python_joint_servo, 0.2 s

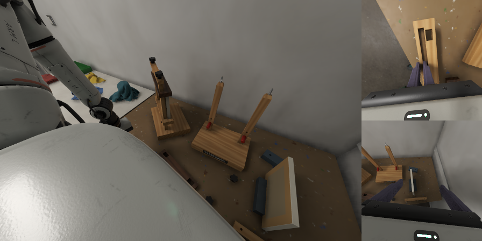R joints 15 137 49 136 -50 70 -111, 315 -179 1242, 64 0 -77, 0 -100 0, 128. L joints -13 129 -58 131 -100 13 -62, 164 477 825, 0 0 -100, 100 -3 0, 10. Torso joints 377. Base. Head 45 45. Camera 128 57 1348, 50 50 -71, 71 -71 0
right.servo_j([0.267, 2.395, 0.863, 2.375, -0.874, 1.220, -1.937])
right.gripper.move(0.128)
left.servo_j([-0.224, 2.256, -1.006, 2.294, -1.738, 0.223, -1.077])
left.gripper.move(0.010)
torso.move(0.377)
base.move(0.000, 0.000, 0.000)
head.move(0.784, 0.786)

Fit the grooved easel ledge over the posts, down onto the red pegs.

right.servo_j([0.267, 2.393, 0.862, 2.379, -0.876, 1.218, -1.935])
left.servo_j([-0.218, 2.255, -1.002, 2.303, -1.761, 0.231, -1.051])
left.gripper.move(0.000)
torso.move(0.378)
